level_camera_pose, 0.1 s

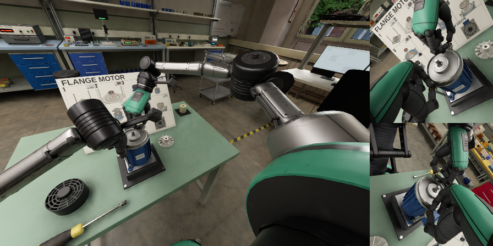R -143 328 367, -1 100 -2, -41 -2 -91, 0, tips 17 35 107, 18 57 108, 7 43 74, -10 40 66, -21 39 59. L -172 330 247, 0 100 1, 53 1 -85, 0, tips 17 -36 107, 18 -58 108, 6 -43 74, -10 -40 66, -21 -39 59. Base. Head -33 32. Camera 492, 5 63 77, 100 -8 0
R464582342499600498459498409000t500500500i500500500m500500500r500500500l500500500 L457582312500600501553501415000t500500500i500500500m500500500r500500500l500500500 B500500500 E500500

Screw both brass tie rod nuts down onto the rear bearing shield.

R464582342500600500457500410001t500500499i500499500r500500499 L457582312499600500553500415000t501501499i500502499l499500500
